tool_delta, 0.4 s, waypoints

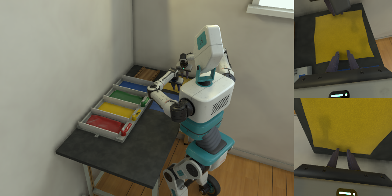R 353 1217 1954, 18 91 38, -90 0 43, 32. L 260 1217 1760, 21 88 44, 90 0 -43, 32. Base. Camera 2058, 1 60 80, 100 -1 0

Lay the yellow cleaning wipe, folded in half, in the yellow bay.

R502501505500500500500 L493498503 B500500500
